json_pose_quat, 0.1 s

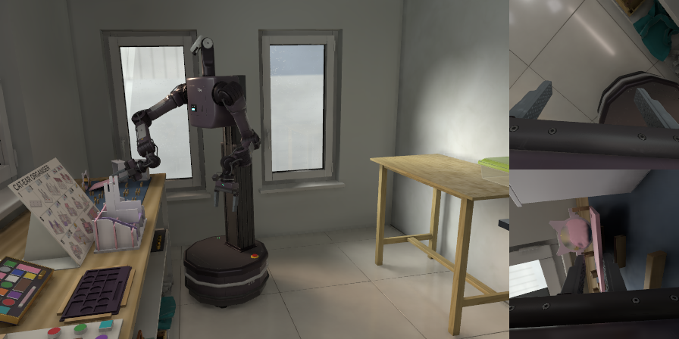R 561 -150 802, 81 -47 -34, -29 18 -94, 23. L 244 371 692, 17 3 -99, 17 -99 0, 110. Base. Camera 1201 1747 1251, -62 -75 -22, -76 64 -3
{"right": {"position": [0.561, -0.150, 0.802], "rotation": [0.289, -0.409, 0.710, -0.495], "gripper": 0.023}, "left": {"position": [0.244, 0.371, 0.692], "rotation": [0.008, -0.993, -0.086, -0.085], "gripper": 0.110}, "base": [0.000, 0.000, 0.000]}

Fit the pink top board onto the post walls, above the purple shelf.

{"right": {"rotation": [0.288, -0.409, 0.710, -0.495], "gripper": 0.000}, "left": {"position": [0.245, 0.371, 0.692]}}
